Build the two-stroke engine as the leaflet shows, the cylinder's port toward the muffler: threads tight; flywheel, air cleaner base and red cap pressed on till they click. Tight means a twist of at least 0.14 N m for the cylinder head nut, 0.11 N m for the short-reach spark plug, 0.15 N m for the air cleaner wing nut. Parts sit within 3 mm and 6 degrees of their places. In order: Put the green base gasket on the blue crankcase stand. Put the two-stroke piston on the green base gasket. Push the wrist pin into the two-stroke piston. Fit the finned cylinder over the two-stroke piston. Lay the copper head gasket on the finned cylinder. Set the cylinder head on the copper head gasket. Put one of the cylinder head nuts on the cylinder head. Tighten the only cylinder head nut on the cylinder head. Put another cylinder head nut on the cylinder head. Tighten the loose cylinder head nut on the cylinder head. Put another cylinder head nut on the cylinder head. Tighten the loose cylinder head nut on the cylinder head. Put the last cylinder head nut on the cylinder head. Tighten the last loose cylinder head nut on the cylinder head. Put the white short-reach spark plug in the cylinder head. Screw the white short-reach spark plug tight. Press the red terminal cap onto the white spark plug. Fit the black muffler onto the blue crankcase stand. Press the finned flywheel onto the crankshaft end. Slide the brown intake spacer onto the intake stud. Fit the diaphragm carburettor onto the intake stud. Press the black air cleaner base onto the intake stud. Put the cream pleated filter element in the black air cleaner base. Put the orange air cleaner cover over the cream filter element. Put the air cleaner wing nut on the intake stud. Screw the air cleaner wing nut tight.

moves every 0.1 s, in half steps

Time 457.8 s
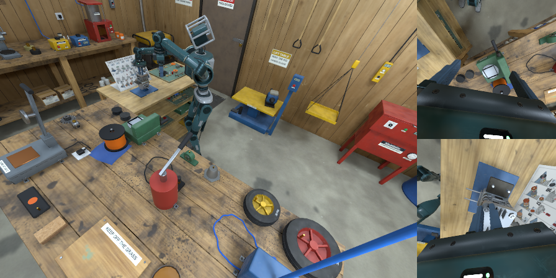C544 R361710668500600500402500518014e409666724 L438641541500600500525500403110e503620527

R500500500498612499500
R500500500500612500500
R500500500500612500500
R500500500500612500500
R500500500500612500500
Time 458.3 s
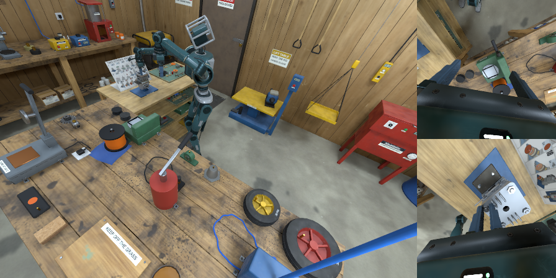C544 R361710668500600500466500594014e409667724 L438641541500600500525500403110e503620527

R500500500500614500500
R500500500498614499500
R500500500498612499500
R500500500498612499500
R500500500501612498500
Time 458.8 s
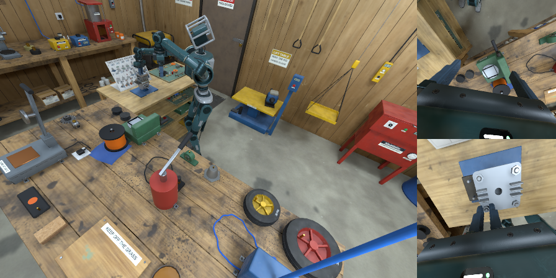C544 R361710668500600500564500577014e409669724 L438641541500600500525500403110e503620527

R500500500501612498500
R500500500500614500500
R500500500500588500500
R500500500500544500500
hold
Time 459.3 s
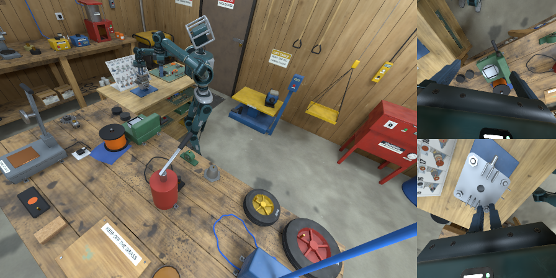C544 R361710668500600500599500515014e409670723 L438641541500600500525500403110e503620527

hold
hold
R500500500500498500510
hold
R500492500500500500500
R496480501
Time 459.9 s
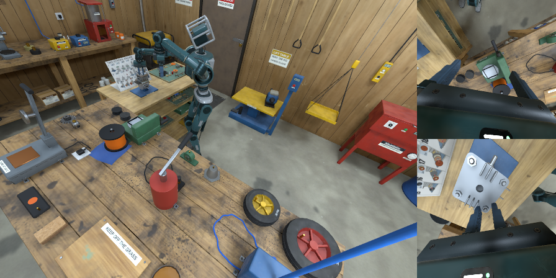C544 R361710668500600500599500516024e409670723 L438641541500600500525500403110e503620527

R496476501500478500500
R497484503499432502492
R499494502499398502495
R499500502500388500500
R498500499500388500500
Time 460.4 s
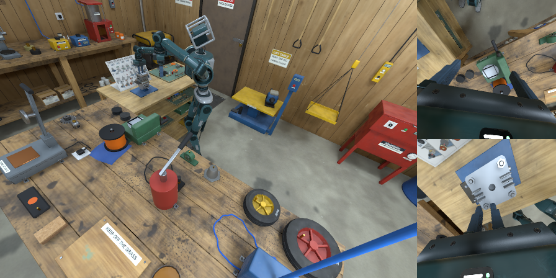C544 R361707668500600500570500572019e409667723 L438641541500600500525500403110e503620527

R500500500499388502500
R502500501499388502500
R500500500500386500500
R500500500500386500500
R501500498499386502500
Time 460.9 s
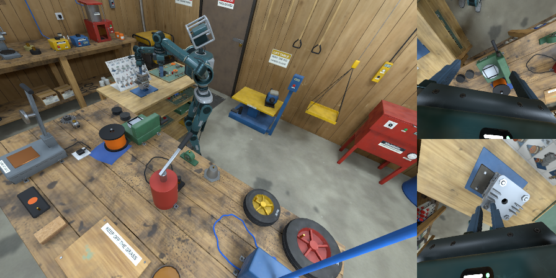C544 R361707668500600500473500596019e409666724 L438641541500600500525500403110e503620527

R500500500499388502500
R500500500502388501500
R500500500502388501500
R500500500500386500500
R500500500500388500500
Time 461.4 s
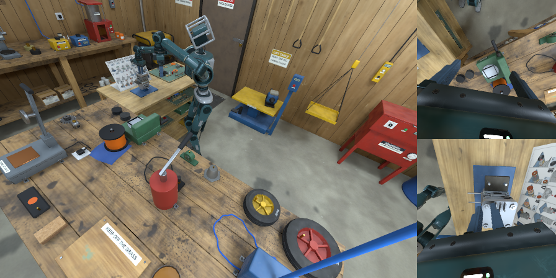C544 R361707668500600500403500525019e409664724 L438641541500600500525500403110e503620527

R500500500500388500500
R500500500500386500500
R500500500500386500500
R500500500500388500500
R500500500500388500500
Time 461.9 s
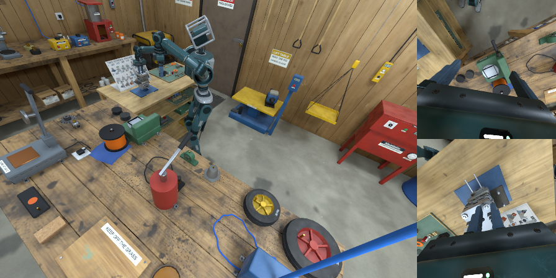C544 R361707668500600500430500428019e409663724 L438641541500600500525500403110e503620527

R500506500500412500500
R500518500500456500500
R499522502
R499512502
hold
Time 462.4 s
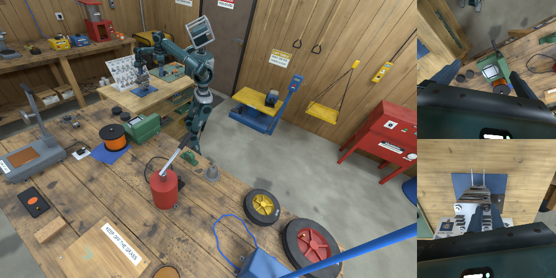C544 R361710668500600500464500407019e409664725 L438641541500600500525500403110e503620527

hold
R500500500500500500481
hold
hold
hold
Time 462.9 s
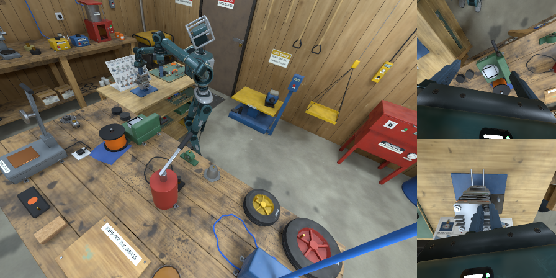C544 R361710668500600500464500407014e409664725 L438641541500600500525500403110e503620527

R500500500500526500500
R500500500500570500500
R500500500500600500500
R500500500500610500500
R500500500500614500500
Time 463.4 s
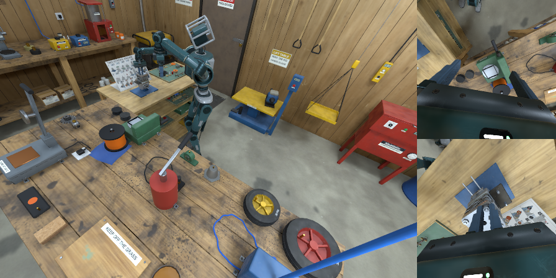C544 R361710668500600500410500457014e409665725 L438641541500600500525500403110e503620527

R500500500500614500500
R500500500500612500500
R500500500500612500500
R500500500498612499500
R500500500498612499500
